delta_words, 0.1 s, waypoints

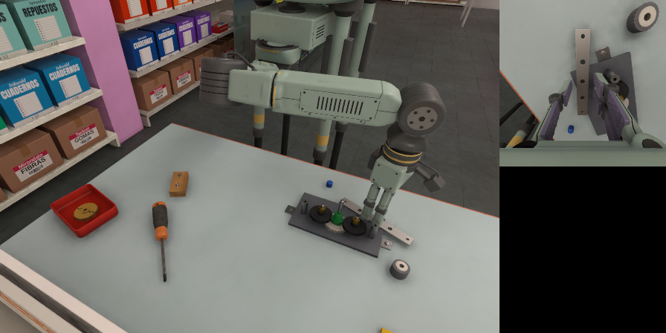R 280 476 440, 0 100 0, -73 0 -68, 37. Base. Camera 520, 0 63 78, 100 0 0

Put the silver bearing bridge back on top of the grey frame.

R down 17 away 1 tipaway 0 B500500500
